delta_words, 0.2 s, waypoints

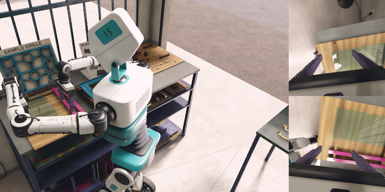R -436 997 1173, -7 100 -5, -64 0 77, 127. L -619 995 1031, 7 100 6, -61 0 79, 127. Base. Camera 1123, 3 61 79, 100 -4 0

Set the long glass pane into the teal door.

R left 9 down 3 away 4 L left 6 down 4 away 6 B500500500
